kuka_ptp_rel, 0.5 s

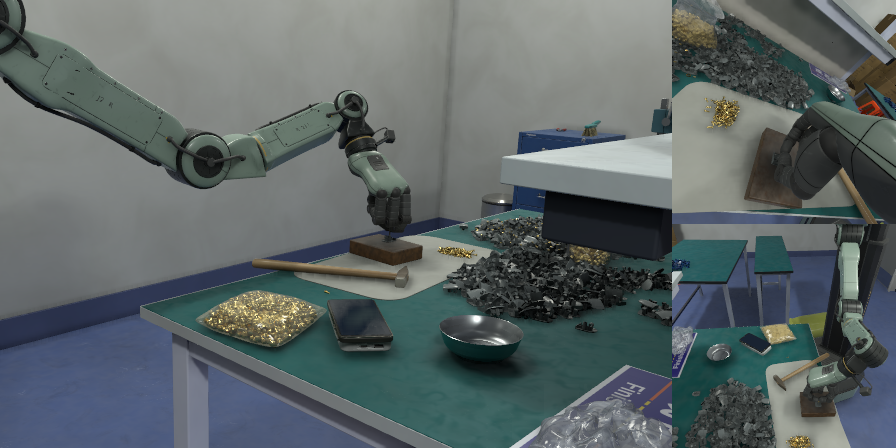R joints -33 51 58 -38 -106 85, 732 280 49, 5 5 -100, 46 -89 -2, 0, tips 22 48 128, 26 64 130, 8 53 78, -14 51 69. Torso joints 458. Camera 554 -1070 370, 5 97 -22, 100 -4 4

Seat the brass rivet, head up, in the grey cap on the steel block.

PTP_REL {A1 0.00, A2 -0.34, A3 -0.02, A4 0.07, A5 0.28, A6 0.23}
